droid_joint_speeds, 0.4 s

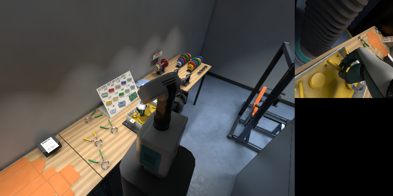R joints -7 66 98 104 -90 -97, 289 -419 118, -1 4 -100, -22 97 4, 4, tips 15 37 124, 23 55 125, 6 55 126, -10 43 56, -22 42 51. Torso joints 430. Base. Camera -126 398 1099, 32 -68 -65, -88 -47 5

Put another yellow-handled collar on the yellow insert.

[0.08, -0.26, -0.15, -0.25, -0.12, -0.09, 1.00, 0.000, 0.000, 0.000, 0.000, 0.000, 0.000, 0.000, 0.000, 0.000, 0.000, 0.000, 0.000, 0.000, 0.000, 0.000, 0.000, 0.000, 0.000, 0.000]
